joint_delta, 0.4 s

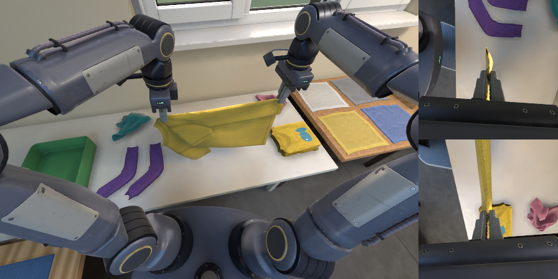R joints 6 22 27 74 -29 93 -85, 481 -218 361, 0 -1 -100, 97 26 0, 3. L joints -44 11 -19 92 -20 91 132, 379 162 360, -3 12 -99, 97 26 0, 4. Torso joints 525. Base. Head 3 55. Camera 44 3 728, 57 3 -82, 5 -100 0

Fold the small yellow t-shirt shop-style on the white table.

R503529493511489462506497 L524524490520502447484501 B500500500
